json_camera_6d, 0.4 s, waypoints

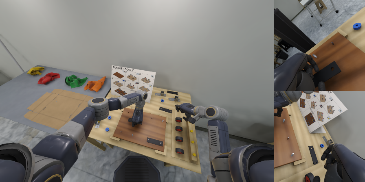R 308 169 646, -1 66 75, -42 -68 60, 27, tips 16 18 107, 16 76 107, 6 44 74, -10 40 66, -22 39 59. L -12 245 732, 0 66 75, 26 -73 63, 16, tips 18 -25 107, 18 -67 108, 6 -44 65, -10 -42 58, -22 -41 53. Base. Head 0 49. Camera 758, 0 -66 -75
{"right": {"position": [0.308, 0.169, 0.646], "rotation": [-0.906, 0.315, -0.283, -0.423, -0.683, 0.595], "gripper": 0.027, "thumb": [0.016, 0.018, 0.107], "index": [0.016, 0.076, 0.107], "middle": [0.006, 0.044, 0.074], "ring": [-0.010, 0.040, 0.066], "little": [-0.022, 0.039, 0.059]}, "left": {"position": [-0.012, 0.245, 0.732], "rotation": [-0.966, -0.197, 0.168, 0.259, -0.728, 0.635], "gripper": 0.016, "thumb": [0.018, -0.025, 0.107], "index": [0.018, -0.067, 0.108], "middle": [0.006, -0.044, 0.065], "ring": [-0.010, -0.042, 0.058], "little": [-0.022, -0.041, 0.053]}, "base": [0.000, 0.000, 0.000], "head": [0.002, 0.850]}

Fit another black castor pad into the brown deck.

{"right": {"position": [0.307, 0.169, 0.646], "rotation": [-0.906, 0.315, -0.283, -0.423, -0.683, 0.595], "gripper": 0.027, "thumb": [0.016, 0.018, 0.107], "index": [0.016, 0.076, 0.107], "middle": [0.006, 0.044, 0.074], "ring": [-0.010, 0.040, 0.066], "little": [-0.021, 0.039, 0.059]}, "left": {"position": [0.008, 0.238, 0.727], "rotation": [-0.999, 0.020, -0.040, -0.041, -0.750, 0.660], "gripper": 0.001, "thumb": [0.018, -0.037, 0.102], "index": [0.020, -0.055, 0.103], "middle": [0.006, -0.045, 0.063], "ring": [-0.010, -0.043, 0.057], "little": [-0.022, -0.042, 0.051]}, "base": [0.000, 0.000, 0.000], "head": [0.000, 0.849]}
